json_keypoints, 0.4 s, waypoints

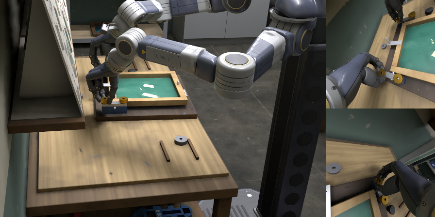R 570 -165 78, 0 1 -100, 69 -72 0, 16, tips 14 31 124, 24 62 125, 6 61 125, -10 43 56, -22 41 51. L 587 97 79, 0 1 -100, -64 77 1, 16, tips 16 -31 124, 24 -61 125, 7 -62 125, -10 -43 56, -22 -42 51. Base. Camera 734 1411 727, -22 -86 -46, -98 22 5
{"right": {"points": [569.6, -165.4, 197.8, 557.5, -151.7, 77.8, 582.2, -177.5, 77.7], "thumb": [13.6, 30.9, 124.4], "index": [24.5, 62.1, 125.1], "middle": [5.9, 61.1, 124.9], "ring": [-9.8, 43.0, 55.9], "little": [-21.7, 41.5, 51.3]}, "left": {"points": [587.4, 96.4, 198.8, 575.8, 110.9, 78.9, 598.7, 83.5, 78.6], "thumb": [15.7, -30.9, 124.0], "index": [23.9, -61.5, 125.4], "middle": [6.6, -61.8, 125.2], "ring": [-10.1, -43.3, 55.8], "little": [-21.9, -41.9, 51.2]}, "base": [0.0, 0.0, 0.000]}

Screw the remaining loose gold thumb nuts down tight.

{"right": {"points": [571.6, -163.8, 199.2, 568.5, -154.1, 79.1, 573.5, -174.6, 79.2], "thumb": [21.6, 62.1, 111.3], "index": [21.5, 46.7, 119.2], "middle": [5.4, 47.6, 118.5], "ring": [-9.9, 42.4, 56.1], "little": [-20.8, 40.2, 52.7]}, "left": {"points": [587.7, 97.6, 199.1, 586.2, 107.7, 79.1, 589.7, 87.2, 79.1], "thumb": [15.8, -60.0, 112.0], "index": [21.1, -46.3, 119.7], "middle": [5.3, -48.0, 119.1], "ring": [-10.4, -42.8, 56.0], "little": [-21.2, -41.0, 51.9]}, "base": [0.2, -0.1, 0.000]}
